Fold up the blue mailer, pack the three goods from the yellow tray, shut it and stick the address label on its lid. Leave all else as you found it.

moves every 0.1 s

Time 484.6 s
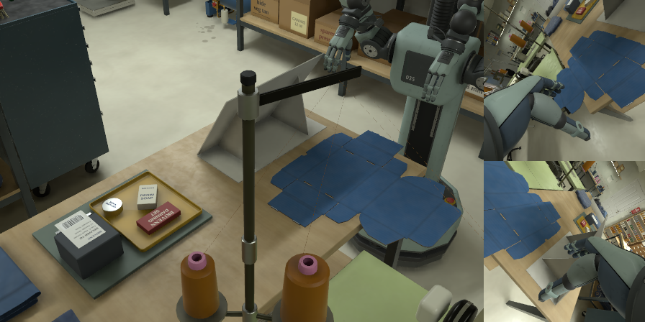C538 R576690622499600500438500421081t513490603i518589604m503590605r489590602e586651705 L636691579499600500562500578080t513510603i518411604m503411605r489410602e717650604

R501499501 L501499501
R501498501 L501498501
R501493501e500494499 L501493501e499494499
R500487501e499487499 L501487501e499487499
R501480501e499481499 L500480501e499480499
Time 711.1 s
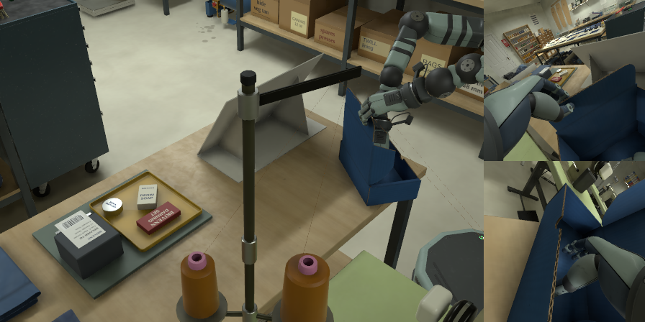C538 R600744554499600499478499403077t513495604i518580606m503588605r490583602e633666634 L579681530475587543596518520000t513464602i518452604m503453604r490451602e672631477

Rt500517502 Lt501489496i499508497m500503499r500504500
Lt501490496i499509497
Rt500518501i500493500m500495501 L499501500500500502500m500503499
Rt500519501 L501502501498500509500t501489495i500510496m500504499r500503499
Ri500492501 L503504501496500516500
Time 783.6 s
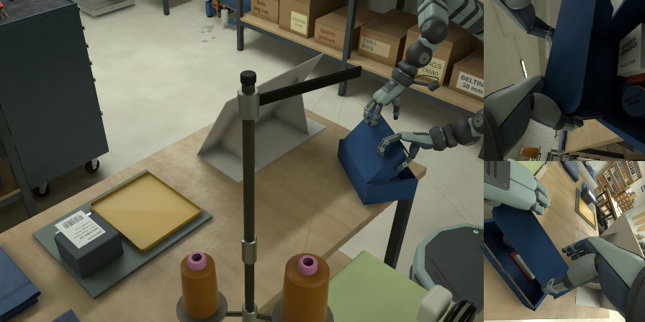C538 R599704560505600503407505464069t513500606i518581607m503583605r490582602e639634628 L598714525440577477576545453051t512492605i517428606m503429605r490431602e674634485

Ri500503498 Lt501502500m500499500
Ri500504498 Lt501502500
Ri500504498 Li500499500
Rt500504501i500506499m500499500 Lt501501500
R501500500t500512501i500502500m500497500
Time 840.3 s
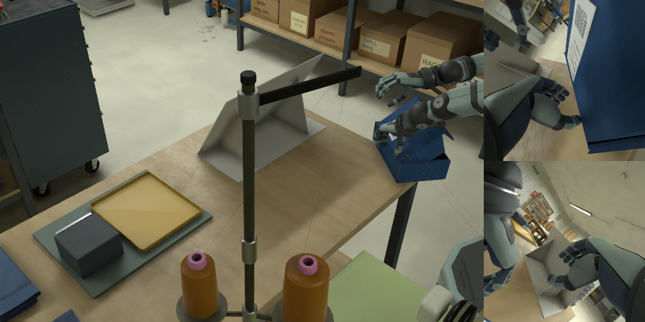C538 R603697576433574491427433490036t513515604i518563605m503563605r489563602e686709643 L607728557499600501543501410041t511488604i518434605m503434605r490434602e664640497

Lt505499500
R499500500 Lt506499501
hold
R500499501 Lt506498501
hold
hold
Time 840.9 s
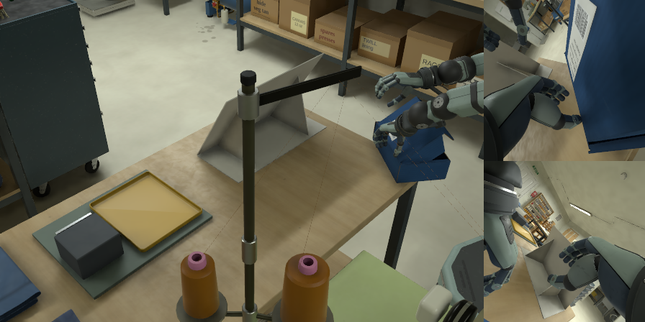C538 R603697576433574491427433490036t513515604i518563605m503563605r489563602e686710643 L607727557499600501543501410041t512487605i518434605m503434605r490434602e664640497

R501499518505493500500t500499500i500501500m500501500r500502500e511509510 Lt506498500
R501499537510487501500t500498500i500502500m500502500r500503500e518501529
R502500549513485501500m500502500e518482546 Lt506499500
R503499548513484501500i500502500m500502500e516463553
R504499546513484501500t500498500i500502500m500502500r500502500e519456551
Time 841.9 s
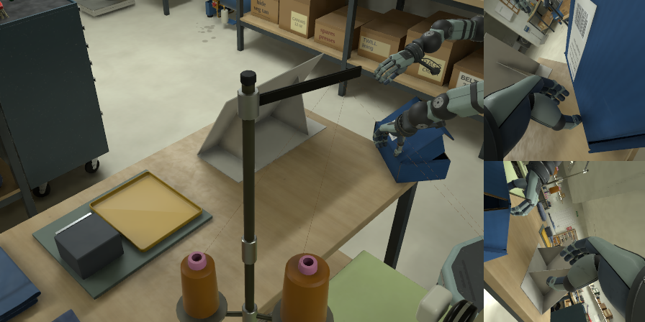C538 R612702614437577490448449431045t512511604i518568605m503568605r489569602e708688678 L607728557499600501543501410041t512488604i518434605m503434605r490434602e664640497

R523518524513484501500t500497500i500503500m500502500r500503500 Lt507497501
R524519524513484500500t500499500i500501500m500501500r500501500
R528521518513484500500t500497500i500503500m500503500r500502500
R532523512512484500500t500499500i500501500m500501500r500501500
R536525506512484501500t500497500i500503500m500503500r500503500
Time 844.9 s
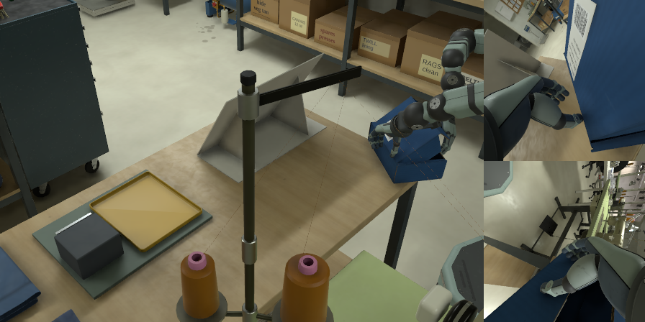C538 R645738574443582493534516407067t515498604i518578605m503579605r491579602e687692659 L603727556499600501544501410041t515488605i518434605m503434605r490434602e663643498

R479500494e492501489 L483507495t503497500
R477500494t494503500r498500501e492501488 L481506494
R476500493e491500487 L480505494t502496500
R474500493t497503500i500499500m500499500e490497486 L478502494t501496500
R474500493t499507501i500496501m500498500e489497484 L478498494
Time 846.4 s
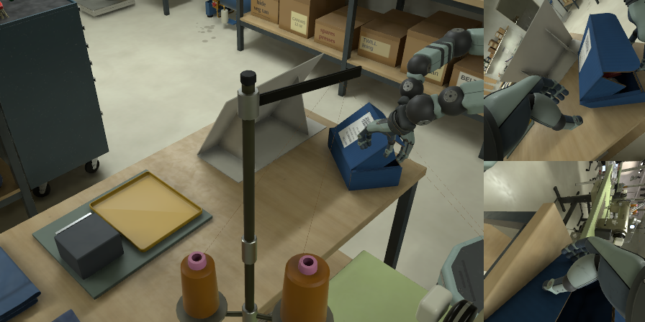C538 R611738565443582493534516407061t514503605i518576606m503578605r490580602e673682638 L589705525497600503569504427046t513490605i518431605m503431605r489431602e670635486

R495500499t499499500i500501500 L541496468501486501500t500504500i500496500m500496500r500496500e534482459
Rt499498500 L539499472502487501500e532489462
L526500483501492501500
L511500494
Rt499498500i500501500m500501500
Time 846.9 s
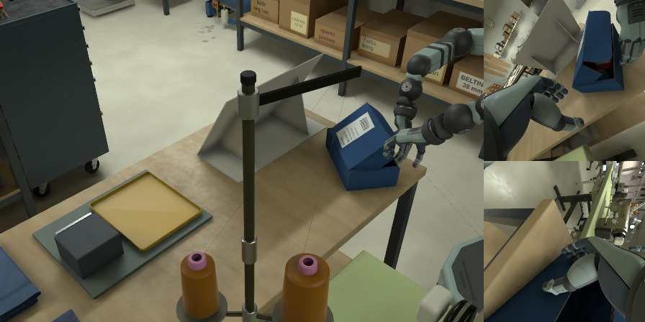C538 R610738565443582493534516407064t513501605i518577606m503578605r489580602e673681637 L602704515494600504579507439052t513493605i518428605m503428605r489427602e683629470

hold
Rt499499499
Rt499499499
L502499501
R502499501 L502499502
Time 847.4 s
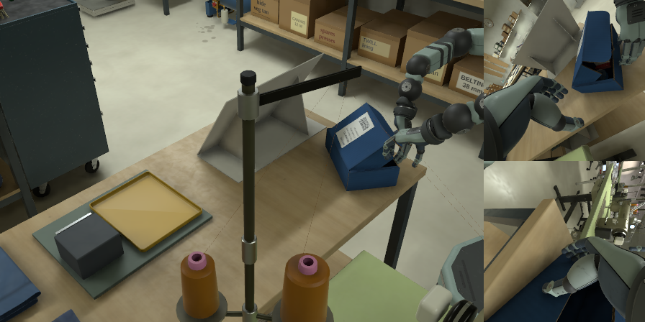C538 R610738565443582493534516407066t512500604i518578606m503579605r489580602e673681637 L602704515494600504578507438052t513493605i518428605m503428605r489427602e683629471

hold
hold
hold
R512497507e502494511
R520495516500501500500t500501500m500499500r500499500e509488526 L502498503500499500500t500501500i500499500m500499500r500499500
R517490530496505500500e515486538 L502494514500492500500t500503500i500497500m500497500r500497500
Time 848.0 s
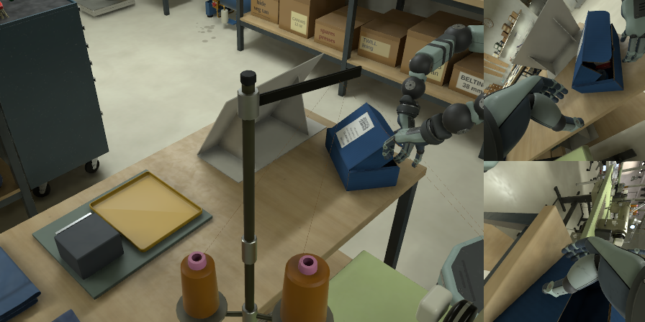C538 R612738567443582493534516407066t512500604i518578606m503579605r489580602e675679642 L601705515495600504578507438053t513493605i518428605m503428605r489427602e683629471

R508486541492509499500t500502500 L502490527500486500500t500501500i500499500m500499500r500499500
R500483550489512499500t500504501r500498500 L501488533500482500500t500504500i500496500m500496500r500496500
R495482552488513498500t500508501i500498500m500498500 L501489534500482500500t500502500i500498500m500499500r500499500
R493482546490513496500t500501500i500499500 L501490533500481501500t500505500i500496500m500496500r500496500
R492483538492512492500t500502500i499500500m500499500r500499500 L501493533500481501500t500502500i500499500m500498500r500499500
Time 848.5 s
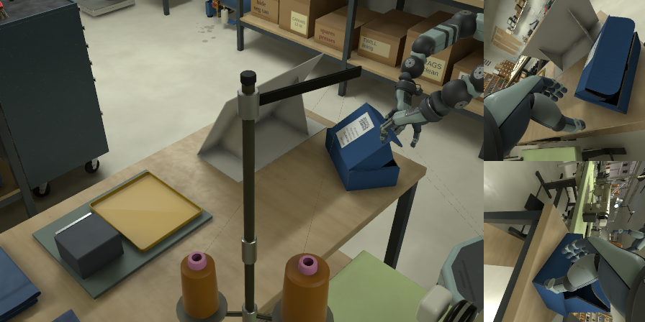C538 R614729591444582491514499401059t513505605i518577606m503576605r490577602e687676663 L602700531494600503593507464061t513498605i518424605m503424605r489423602e681622484

R491485529495510487500t500507500i500497500m500498500 L498498533500481500500t500504500i500496500m500495500r500496500
R489486522497508484500t500499500i500500499m500499500r500499500e490490491 L496504534500481500500t500502500i500498500m500498500r500498500
R488487518498507482500t500499500i500501500e485489482 L495507534500481500500t500504500i500495500m500496500r500495500
R488488518498507481500t500496500i500499500r500499500 L495510531500483500500t500503500m500497500
R489487519498508481500i500498500 L497516523500489500500m500497500
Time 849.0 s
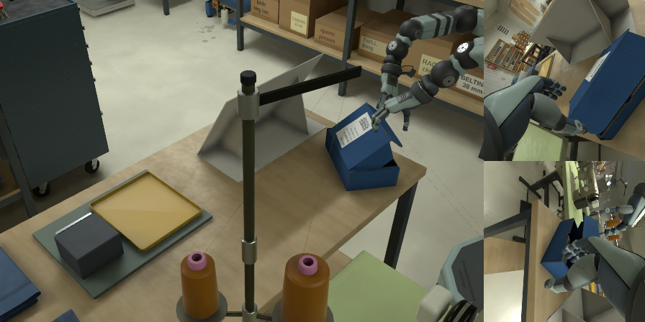C538 R609723604468594492497490401058t512506605i518577606m503575605r490576602e683671659 L600702548494600500600506497072t512503605i518418605m503419605r489418602e675621507

R490488518498508482500i500499500m500499500r500499500 L499523513t500499500i500501500m500501500r500501500
R491488517498508482500r500499500 L500522505500500501500t500499500m500501500
R489488517498508483500t500505500i500497500m500498500e478482449 L499516501500501502500i500502500r500501500
R483482517499512488500t500498500i500501500m501500500e482486452 L498511500501502504500t500499500r500503500
R478475517500515494500t500505500i500497500m500498500 L498508499501502506500t500495501i500503501m500502500r500506500
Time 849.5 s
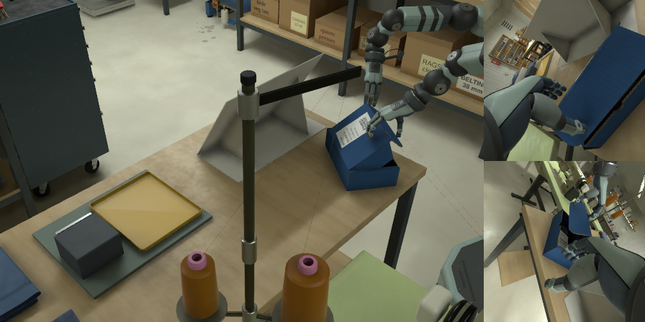C538 R603716614496599490477489403055t513506605i517574606m503574605r490575602e674661639 L599711553491600500600509499070t513502605i518420605m503419605r489419602e671627513

R476473516500518498500t500498500i500501500m500501500 L498506498501502510500t500499500i500502500m500501500r500501500
R476475515500518500500 L497506498501502514500t500501500i500505500m500504500r500502500
R485484509500512500500i500501500m500501500 L497507498501503514500m500505500r500504500
L497506498501503511500i500505500m500505500
L498504499501502506500i499500500m500501500r500504500
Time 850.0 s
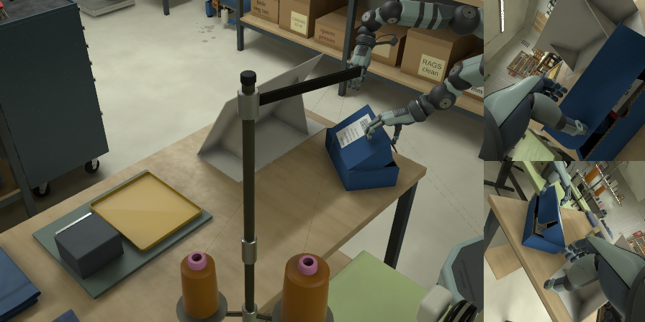C538 R593706620496599490455490411057t512505605i517574606m503574605r490575602e671660631 L596715552472596503596528496066t513504605i518425605m503424605r489425602e670629512

Lt500493501i500502500r500503500
R503500500 Lt500491501i500502500m500501500
Li500503500r500502500
Lt500493500i500503500m500502500r500502500
Lt500495500i500503500m500502500r500503500
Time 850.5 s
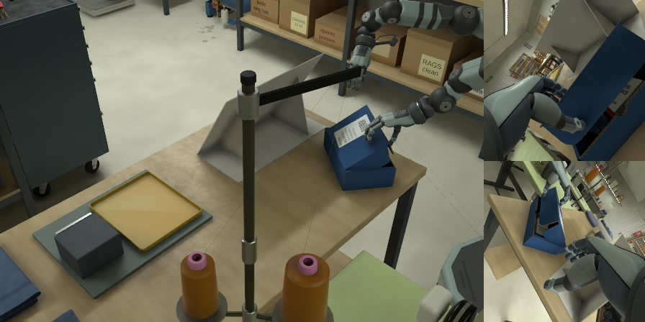C538 R593706620496599490456490411057t512505605i517574606m503574605r490575602e671661631 L596715552470595504595530495057t513497605i518429605m503425605r489429602e669629512

Lt500495500i500503500m500502500r500503500
R504500498 L500499499t500495500i500504500m500503500r500503500
L500499498
L500500498t500495500i500504500m500503500r500502500
Lt500495500r500503500
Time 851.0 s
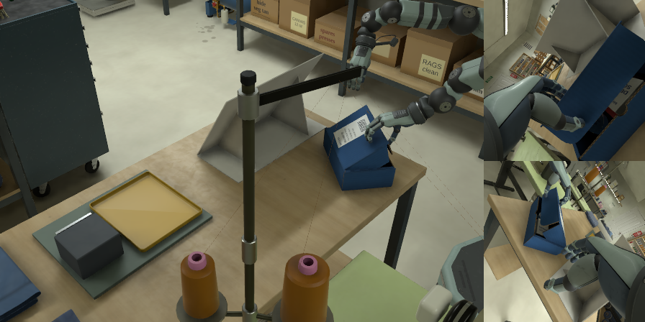C538 R593707619496599490456489411057t512505605i517574606m503574605r490575602e672660631 L596715552470595504595530495052t513495605i518431605m503429605r489432602e669629511

Lt500495500i500504500m500502500
Lt500494500i500504500m500502500r500502500
Li500505500r500502500
Lt499496500i500504500
Lm500502500r500502500
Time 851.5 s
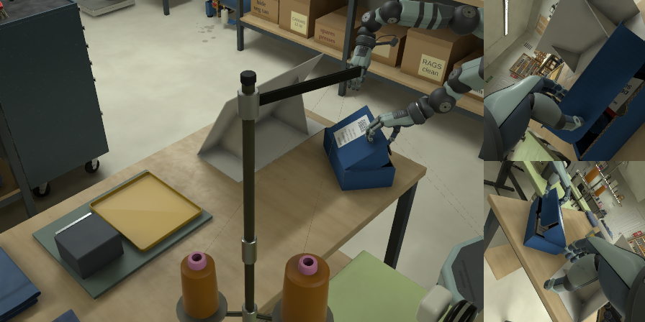C538 R593707620496599490456489411057t512505605i517574606m503574605r490575602e672660631 L596715552470595504595530495047t513492605i518433606m503432605r489436602e669629511

L501500499500500501500t499498500i500502500m500501500
L501502498501503506500t500499500i500501500m500499500r500499500
L501505497502506510500i499502500m500501500r500496500
L502507497502506512500t500493499i499505499m500503499r500499500
L503509498502504512500r500503500
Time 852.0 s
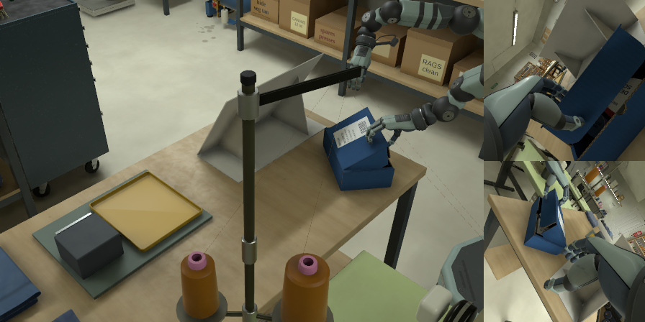C538 R593707619496599490456489411057t512505605i517574606m503574605r490575602e672660631 L595717551460591508591541490045t514492605i517434606m503433605r489435602e668631509

L504510499502503509500t499493499i500505499r500505500
L504510499501501505500t499496500i500503500m500501500r500503500
L504509500500499498500t500500501i500501500m500500501r500498500
L505508501498498492500t500501500i500499500m500499500r500497500
L505504501497496487500t500501500r500497500
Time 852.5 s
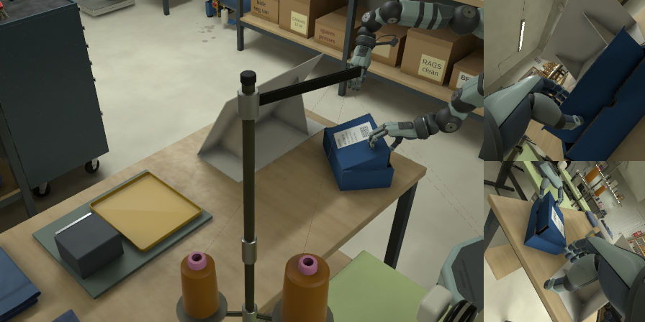C538 R593707620496599490456490411057t512505605i517574606m503574605r490575602e672660631 L597721551455589510588546490043t514491605i517435605m503435605r489437602e666634510

L505501501497495484500
L507500501498496484500t500501500r500499500
L508501501498497486500t500502500i500498500m500498500r500497500
L509503502498497488500t500506500i500494500m500495500r500494500
L509504502499498489500t500502500i500496500m500496500r500497500
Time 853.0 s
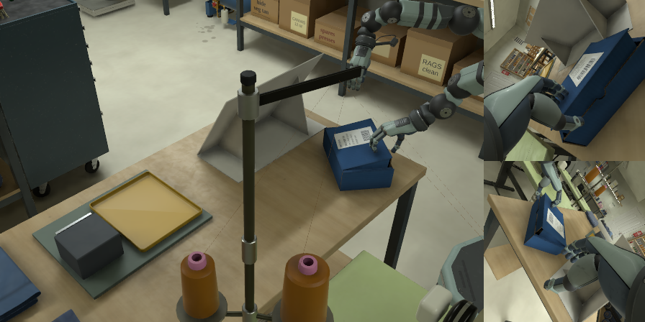C538 R593707619496599490456490411057t512505605i517574606m503574605r490575602e671660631 L601723552480598502598520495050t514493605i517431605m503430605r489433602e668632512

L510506501499498489500t500504500i500495500m500494500r500495500e497505500
L510507501499499489500i500496500m500495500r500494500
L510510501499499490500t499506499i500493500m500492500r500491500
L508510501499499492500i500493500m500493500r500492500
L505507501500500495500t499503500i500495500m500495501
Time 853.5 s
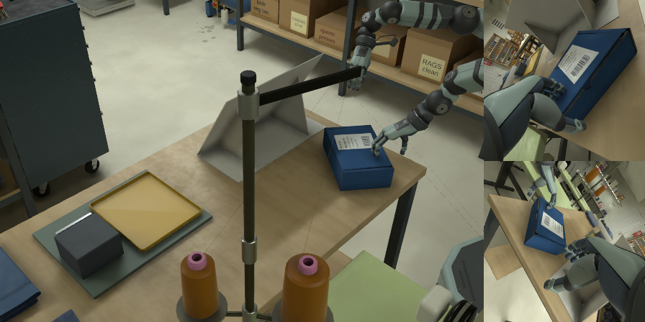C538 R593707619496599490456490411057t512505605i517574606m503574605r490575602e672660631 L606727552498600500600502497067t513499604i517421605m503418605r489422603e667633513

L502501500i500499500
L501493499i500501500m501500501
L501486499i500502500m501501500
L500480500m500503500
R504499499 L501480500m500504500
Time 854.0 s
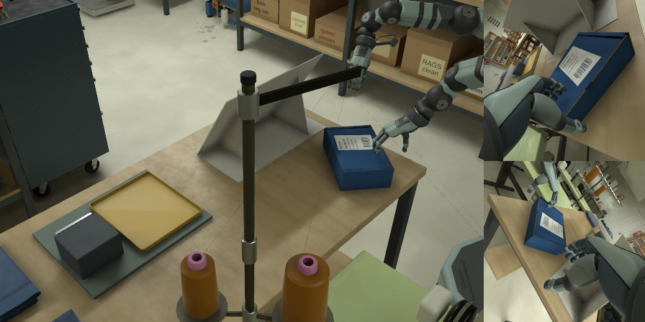C538 R593707619496599490456490411057t512505605i517574606m503574605r490575602e672660631 L606725553500600500600500496069t512501605i517420605m504417605r489420603e668631512

L501486499
hold
hold
L499500500500501500500i500501500r500499500
L495499504500508500500r500502500
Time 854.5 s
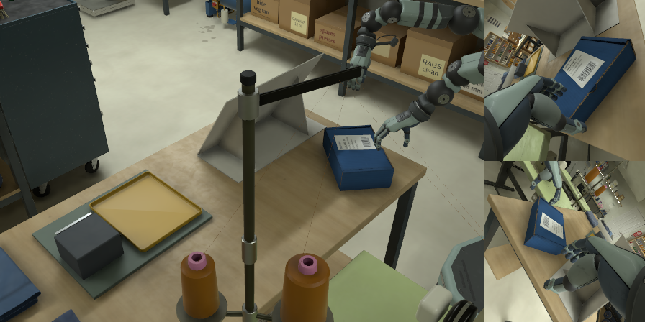C538 R593707619496599490456490411057t512505605i517574606m503574605r490575602e672660631 L606720553500600500600500496067t512501605i517421605m504421606r489420603e669629511

L491499507500515500500t500495501i500504501m500501500r500505500
L488499508500519500500t500499500i500502500r500500499
L487500509500520500500t500497500i500505500m500504500r500501500
L487500509500520501500m500505500r500504500
L487499509500520501500t500497500i500505500m500505500
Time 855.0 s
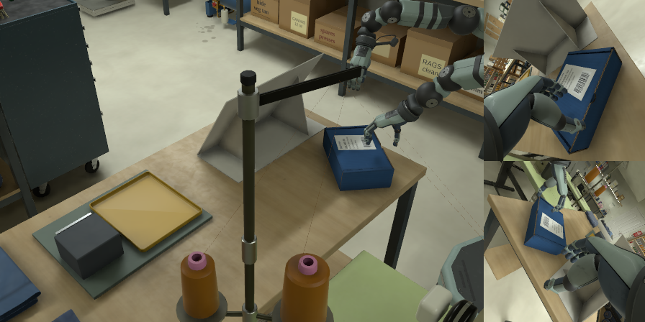C538 R593707619496599490456490411057t512505605i517574606m503574605r490575602e672660631 L599720557499600500594500465059t512497605i517426605m504424606r489424602e667632508

L488499510501520500500m500505500r500505500
L488499510501520500500t500497500i500504500m500505500r500505500
L488499509500520500500i500503500m500505500r500505500
L487499509500520500500t500496500i500504500m500505500r500505500
L488499509500520500500
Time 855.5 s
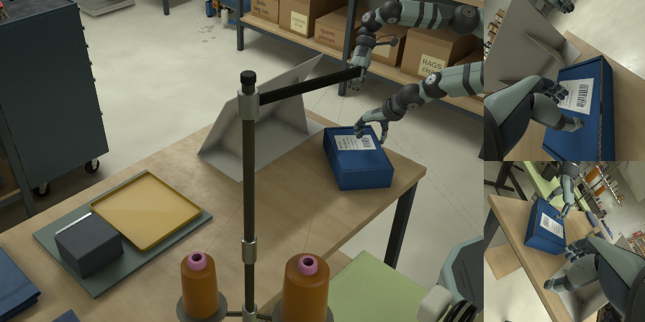C538 R593707619496599490456490411057t512505605i517574606m503574605r490575602e672660631 L592720562499600500575501434049t512493605i517432605m504432606r489432602e663639509

L488500510501520501500i500503500m500503500r500503500
L486504511501520501500t500497500
L485509511500519500500
L486514511500518500500t500496500
L489515510500515500500t500500499
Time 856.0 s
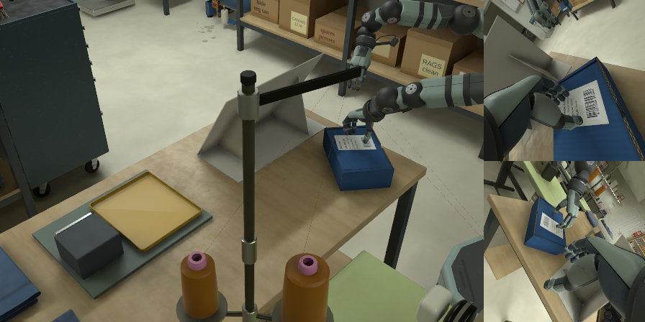C538 R593707619496599490456490411057t512505605i517574606m503574605r490575602e672660631 L584724568499600501548501412041t512489605i517435605m504435606r489434602e658655516

L495516506500509500500t500495499i500504499m500502499
L501513502t500498500i501500500m499500500
L503508499i500499500
L504505498t500501501i500496501m500496501r500498500
L503498498t501503500i500495500m500495500
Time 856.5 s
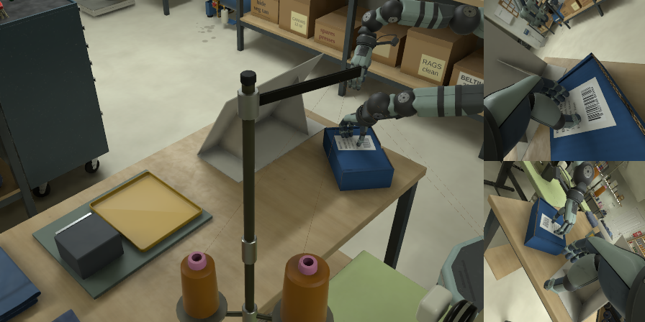C538 R594706619495599490456489411057t512505605i517574606m503574605r490575602e672660631 L583728570499600501540502408037t512485604i517435605m503435605r489434602e657664520

L504492499t501505500r500498500
L511491500i500497500
L521493501t500501500i500500501m500500501
L525498500i500501500m500501500
L521503500t500499500
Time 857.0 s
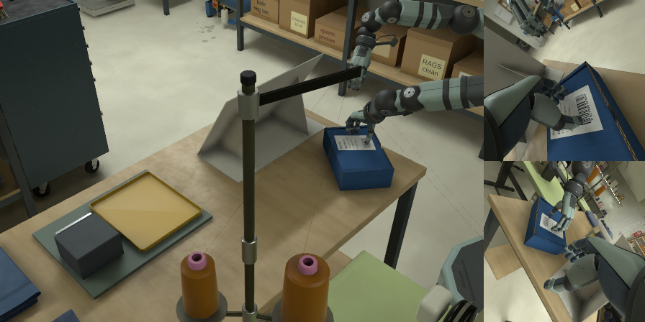C538 R593706619496599490456490411057t512505605i517574606m503574605r490575602e672660631 L589726570499600501541501409045t512490605i518432606m503432605r489432602e659653515

L513509500
L505512500
L502509500
hold
hold
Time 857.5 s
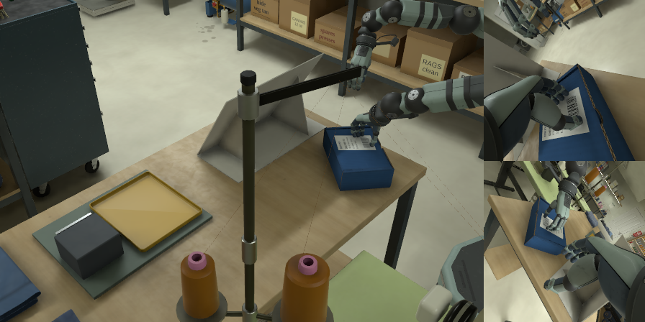C538 R594706619496599490456489411057t512505605i517574606m503574605r490575602e672660631 L592728571499600501541502409044t513490604i518433605m503433605r489432602e659652514

Lm500500501
hold
Lm501499501
L502504499t500500501i500497500m501497501r500498500
L502494499t499500500
L503484497t500501500i500497500m500496501r500498500
L504475491500498500500t500502499i500498500m500496500r500498500
